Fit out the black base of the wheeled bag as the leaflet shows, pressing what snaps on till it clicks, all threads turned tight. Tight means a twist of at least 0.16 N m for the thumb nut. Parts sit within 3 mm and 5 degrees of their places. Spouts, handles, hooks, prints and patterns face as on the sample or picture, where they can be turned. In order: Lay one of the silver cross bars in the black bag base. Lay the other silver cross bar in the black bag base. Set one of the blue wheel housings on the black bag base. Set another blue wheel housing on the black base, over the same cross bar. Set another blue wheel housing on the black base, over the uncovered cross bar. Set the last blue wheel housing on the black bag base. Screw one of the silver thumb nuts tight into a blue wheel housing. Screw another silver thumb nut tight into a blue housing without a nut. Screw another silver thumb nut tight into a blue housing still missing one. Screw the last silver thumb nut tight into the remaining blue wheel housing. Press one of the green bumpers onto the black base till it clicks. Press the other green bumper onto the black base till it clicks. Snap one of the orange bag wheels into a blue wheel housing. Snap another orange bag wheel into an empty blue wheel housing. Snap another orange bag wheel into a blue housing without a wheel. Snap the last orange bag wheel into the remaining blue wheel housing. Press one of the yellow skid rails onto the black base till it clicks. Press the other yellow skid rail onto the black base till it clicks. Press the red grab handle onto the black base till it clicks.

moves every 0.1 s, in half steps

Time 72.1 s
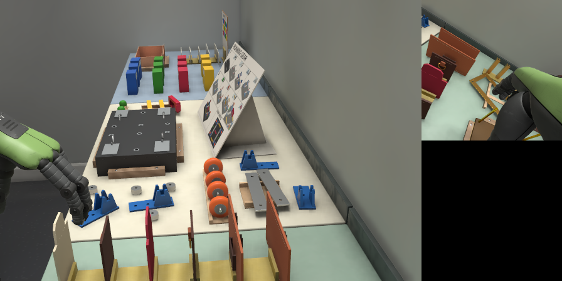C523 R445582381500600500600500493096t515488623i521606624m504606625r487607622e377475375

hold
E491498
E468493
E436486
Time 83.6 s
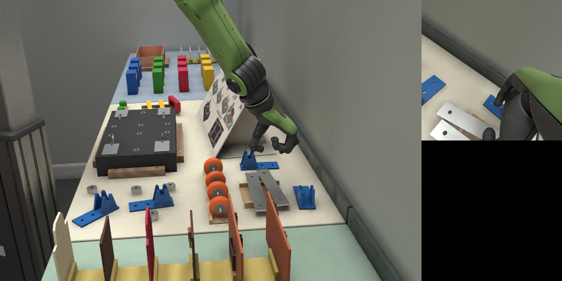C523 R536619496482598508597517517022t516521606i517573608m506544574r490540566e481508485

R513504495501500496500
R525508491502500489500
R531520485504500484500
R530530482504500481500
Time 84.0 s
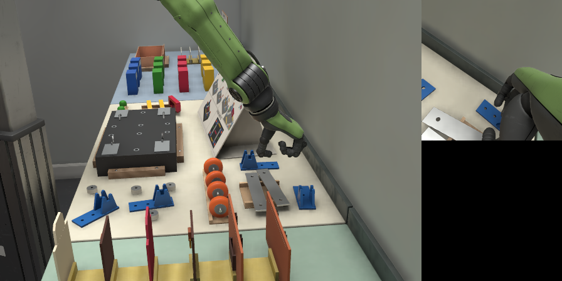C523 R541621494489599510598510517022t516521606i517573608m506544574r490540566e478514485

R519538488502502483500
R508542494502502486500
R499540499501502490500
R493538502501500493500
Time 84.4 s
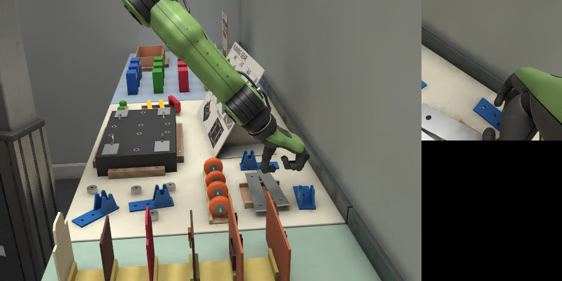C523 R544630492498599512599500516022t516521606i517573608m506544574r490540566e473529490

R492534506500500494500
R489532509501500496500
R489528509500500497500
R488526508500500497500
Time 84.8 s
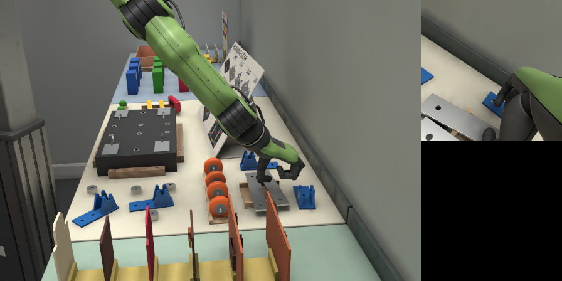C523 R541637494502599512599496517022t516521606i517573608m506544574r490540566e470537496

R490522507
R493520507497500497500
R495516506
R499512504494500497500
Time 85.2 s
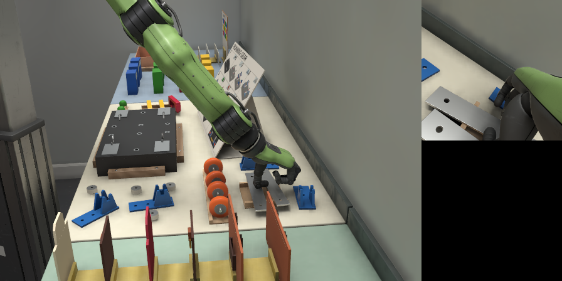C523 R540641495504599510598495516022t516521605i517573608m506544574r490540566e470541501

R506508505493500496500
R513508507493500496500
R517506508491500497500t501499502
R517506508494500497500
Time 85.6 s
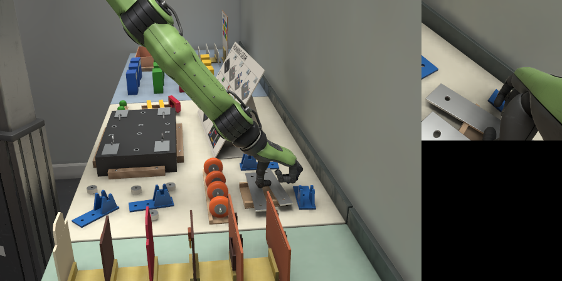C523 R542641495505600505598494517022t516521605i517573608m506544574r490540566e470541501

R512502505503500497500t501498502
R504500501511500497500
R499498499511500500500t501498502
R494496497507500501500
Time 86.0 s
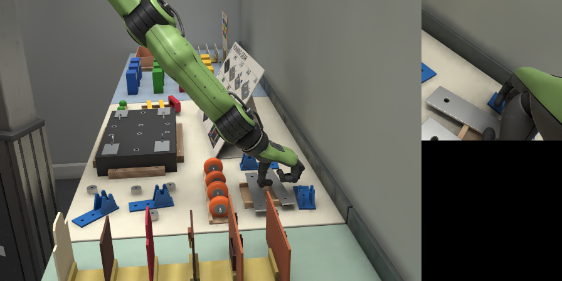C523 R543640496506599510598492517023t517520607i517573608m506544574r490540566e471542504

R493496496504500504500
R493496496t500499501
R497496497501500501500
Rt499501499
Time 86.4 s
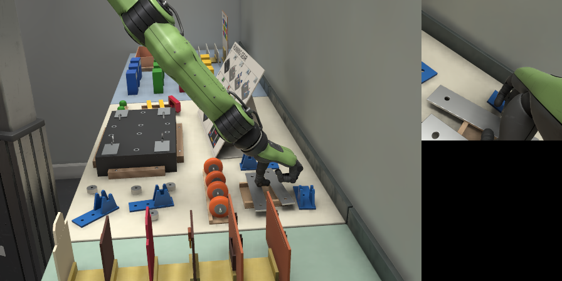C523 R541640495504599511598494517024t517519608i517573608m506544574r490540566e470541501

hold
hold
R496506502
R494510503497500500500
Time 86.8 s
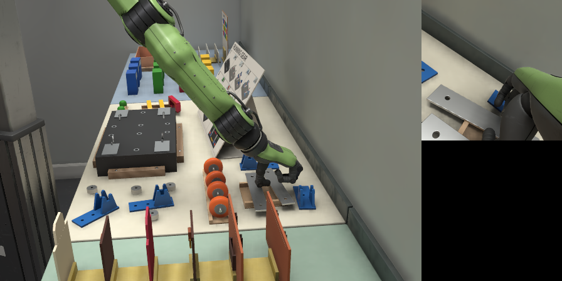C523 R541640495504599511598494517023t516520607i517573608m506544574r490540566e470541501

R493512505496498499500
R496510502
R496510502499498499500
hold
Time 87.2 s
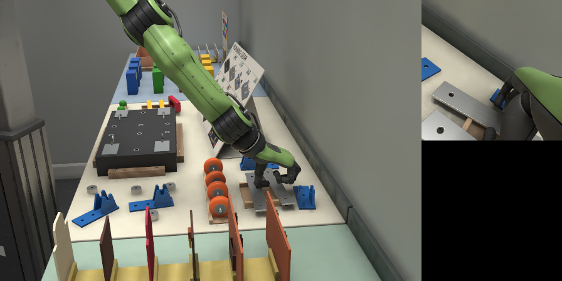C523 R541641496505599509598493518022t516522605i517573608m506544574r490540566e470542503

Rt501499501
hold
R499508501t501498502
R500506500
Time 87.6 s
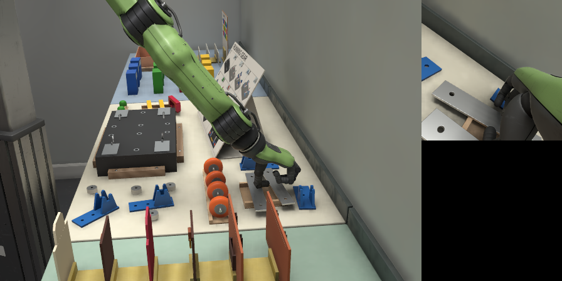C523 R540641496504600509598494518021t516522605i517573608m506544574r490540566e470541501

R501500501500500500500t501497502
R503492500500502503500
R503482500499502504500t501497501
R503474500499500504500t500499500
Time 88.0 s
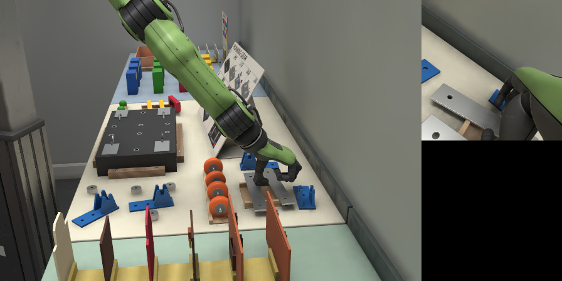C523 R541639496502600508598497518024t517519607i517573608m506544574r490540566e470538496

R501470501499500504500t500501499
R501474501499500504500
R500480500497500503500
Rt499500500
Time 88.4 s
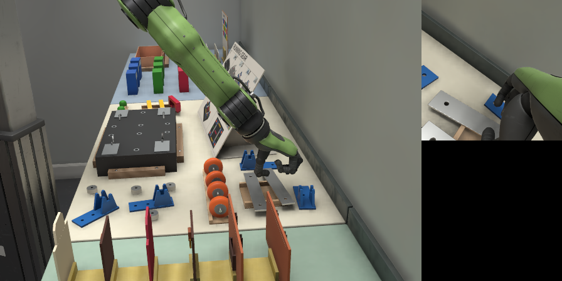C523 R541634496499600506598500518023t517520606i517573608m506544574r490540566e471531490

R500496500
hold
hold
R499504501
R499516501e500516500
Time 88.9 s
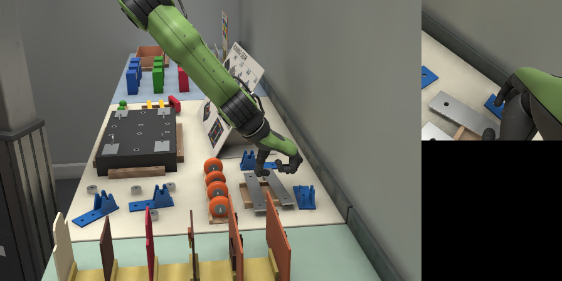C523 R541634496499600506598500518023t516520606i517573608m506544574r490540566e472530490

R500530500e501530499
R501536499e503536497
R501530499e501530499
Re501514499
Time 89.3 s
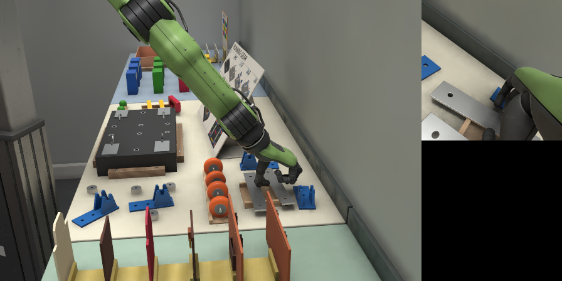C523 R541641496499600506598500518023t516520606i517573608m506544574r490540566e472537490

hold
R499498501
hold
hold
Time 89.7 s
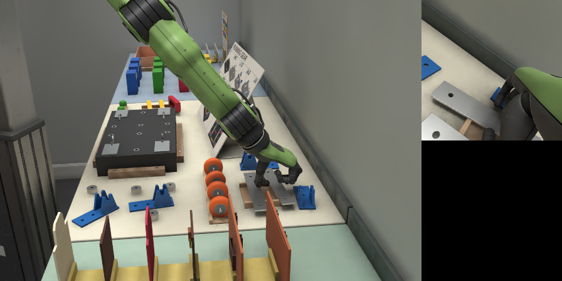C523 R541641496499600506598500518023t516520606i517573608m506544574r490540566e472537490

R499502499
R497504500
R497506500
R499506501
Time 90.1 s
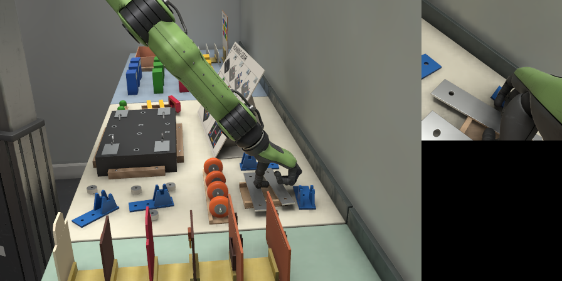C523 R540641496499600506598500518023t516520606i517573608m506544574r490540566e471538490

hold
R500504500501500501500
R500504500
hold
Rt501499501
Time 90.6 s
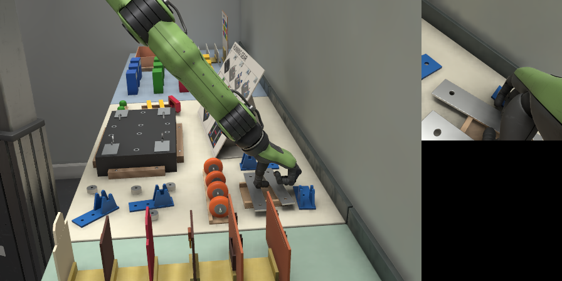C523 R540641496499600507598500518022t516521606i517573608m506544574r490540566e471538490

R501506501
R501506501501500499500
R501506501
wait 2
Rt501505500i501495500
